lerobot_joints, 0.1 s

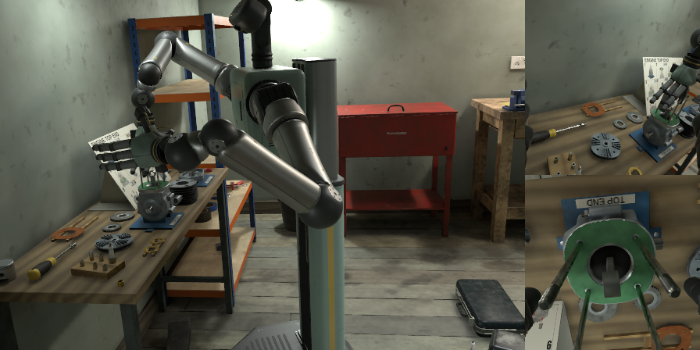R joints 128 35 -119 127 -65 21 109, 424 -146 196, 0 4 -100, 35 94 3, 116, tips 0 -68 145, 23 102 129, 0 66 147, -23 103 129. L joints -12 54 49 117 -67 41 163, 452 339 372, 49 -87 -7, -85 -50 18, 126, tips 0 76 145, 23 -74 147, 0 -74 147, -23 -74 147. Torso joints 686. Base. Camera 378 1495 596, -19 -94 -27, -98 21 -5
{"right_j1.pos": 128.0, "right_j2.pos": 35.2, "right_j3.pos": -119.3, "right_j4.pos": 126.8, "right_j5.pos": -64.9, "right_j6.pos": 21.1, "right_j7.pos": 108.9, "right_grip.pos": 92, "right_thumb_x.pos": 0.0, "right_thumb_y.pos": -68.2, "right_thumb_z.pos": 144.9, "right_index_x.pos": 23.0, "right_index_y.pos": 102.3, "right_index_z.pos": 129.3, "right_middle_x.pos": 0.0, "right_middle_y.pos": 65.5, "right_middle_z.pos": 146.8, "right_ring_x.pos": -23.0, "right_ring_y.pos": 103.3, "right_ring_z.pos": 128.5, "left_j1.pos": -11.6, "left_j2.pos": 54.2, "left_j3.pos": 49.1, "left_j4.pos": 117.1, "left_j5.pos": -67.1, "left_j6.pos": 41.4, "left_j7.pos": 162.8, "left_grip.pos": 100, "left_thumb_x.pos": 0.0, "left_thumb_y.pos": 75.8, "left_thumb_z.pos": 144.9, "left_index_x.pos": 23.0, "left_index_y.pos": -74.1, "left_index_z.pos": 146.5, "left_middle_x.pos": 0.0, "left_middle_y.pos": -74.1, "left_middle_z.pos": 146.5, "left_ring_x.pos": -23.0, "left_ring_y.pos": -74.1, "left_ring_z.pos": 146.5, "t1.pos": 685.7, "forward.pos": 0.0, "left.pos": 0.0, "turn_left.pos": 0.0}

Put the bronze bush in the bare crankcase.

{"right_j1.pos": 129.4, "right_j2.pos": 36.7, "right_j3.pos": -118.8, "right_j4.pos": 127.7, "right_j5.pos": -65.5, "right_j6.pos": 22.1, "right_j7.pos": 107.6, "right_grip.pos": 88, "right_thumb_x.pos": 0.0, "right_thumb_y.pos": -64.2, "right_thumb_z.pos": 144.9, "right_index_x.pos": 23.0, "right_index_y.pos": 101.6, "right_index_z.pos": 130.0, "right_middle_x.pos": 0.0, "right_middle_y.pos": 62.6, "right_middle_z.pos": 146.8, "right_ring_x.pos": -23.0, "right_ring_y.pos": 102.9, "right_ring_z.pos": 128.9, "left_j1.pos": -11.7, "left_j2.pos": 54.1, "left_j3.pos": 49.2, "left_j4.pos": 117.3, "left_j5.pos": -67.1, "left_j6.pos": 41.4, "left_j7.pos": 162.8, "left_grip.pos": 100, "left_thumb_x.pos": 0.0, "left_thumb_y.pos": 75.8, "left_thumb_z.pos": 144.9, "left_index_x.pos": 23.0, "left_index_y.pos": -74.1, "left_index_z.pos": 146.5, "left_middle_x.pos": 0.0, "left_middle_y.pos": -74.1, "left_middle_z.pos": 146.5, "left_ring_x.pos": -23.0, "left_ring_y.pos": -74.1, "left_ring_z.pos": 146.5, "t1.pos": 685.8, "forward.pos": 0.1, "left.pos": 0.1, "turn_left.pos": 0.0}
